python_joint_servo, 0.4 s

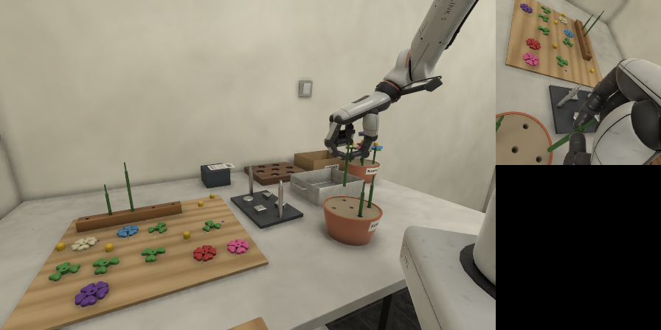R joints 80 12 119 26 76 -146, 278 -376 201, 8 2 -100, 95 29 8, 0, tips 24 52 154, 26 77 157, 9 63 92, -15 60 82, -31 58 74. Torso joints 582. Base. Camera 290 298 365, 37 -89 -27, -92 -38 -1
arm.servo_j([1.398, 0.210, 2.079, 0.447, 1.330, -2.542])
arm.gripper.move(0.000)
arm.move_thumb(0.024, 0.052, 0.154)
arm.move_index(0.026, 0.077, 0.157)
arm.move_middle(0.009, 0.063, 0.092)
arm.move_ring(-0.015, 0.060, 0.082)
arm.move_little(-0.031, 0.058, 0.074)
torso.move(0.582)
base.move(0.000, 0.000, 0.000)

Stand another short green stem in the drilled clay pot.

arm.servo_j([1.405, 0.220, 2.075, 0.435, 1.323, -2.544])
arm.move_thumb(0.024, 0.056, 0.153)
arm.move_index(0.027, 0.074, 0.155)
arm.move_middle(0.009, 0.062, 0.092)
arm.move_little(-0.030, 0.058, 0.074)
